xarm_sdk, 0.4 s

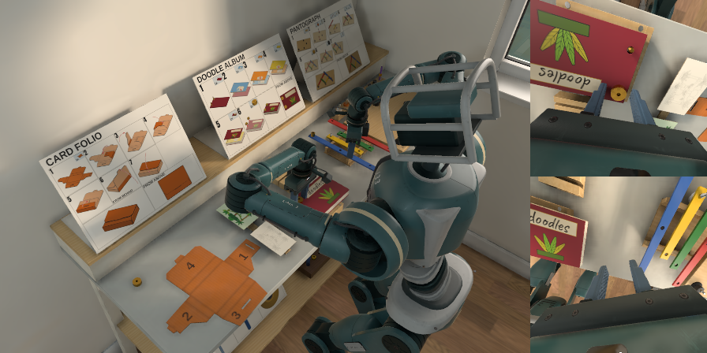R 368 -241 136, 1 0 -100, 51 -86 0, 38. L 391 6 69, 0 0 -100, -3 100 0, 42. Base. Camera -209 847 1156, 48 -54 -69, -74 -67 1
right.set_servo_cartesian([367.9, -240.5, 136.2, 179.9, -0.4, 30.4])
right.set_gripper_position(294)
left.set_servo_cartesian([390.6, 5.9, 69.3, -179.9, 0.1, -178.2])
left.set_gripper_position(328)
base.move(0.0, 0.0, 0.0)

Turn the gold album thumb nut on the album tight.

right.set_servo_cartesian([367.8, -240.4, 136.1, 179.9, -0.4, 30.4])
left.set_servo_cartesian([390.6, 6.3, 70.3, -179.7, 0.1, -126.5])
base.move(0.0, 0.1, 0.0)
